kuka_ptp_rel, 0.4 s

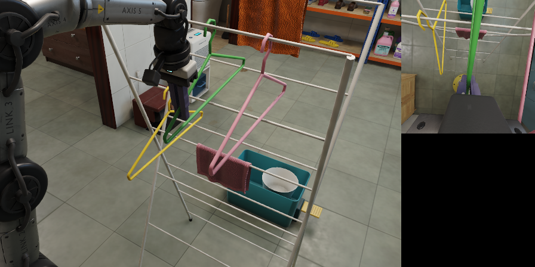R joints 3 10 -4 97 1 65 -3, 418 -19 1106, 19 0 -98, 0 -100 0, 7. Camera -97 -366 1498, 70 41 -58, 52 -86 3

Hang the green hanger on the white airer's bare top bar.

PTP_REL {A1 0.23, A2 0.34, A3 -3.22, A4 -7.34, A5 -0.01, A6 12.43, A7 -0.16}
GRIP(0.8)
